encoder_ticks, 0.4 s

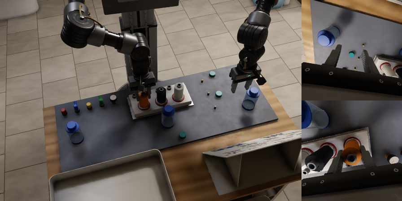R joints 94 5 -118 102 -62 -9 0, 486 -56 112, 14 1 -99, 10 -99 0, 42. L joints 106 36 -125 87 -65 13 -34, 573 350 189, 0 0 -100, 10 -99 0, 52. Torso joints 855. Base. Camera 1305 -131 1200, -59 8 -81, 16 99 -3
3123,2104,706,3208,1340,1942,2045,42,3250,2463,630,3041,1303,2200,1658,52,855,0,0,2048

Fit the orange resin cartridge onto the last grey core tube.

3123,2104,706,3208,1339,1941,2047,56,3250,2463,630,3041,1303,2200,1658,52,855,0,0,2048
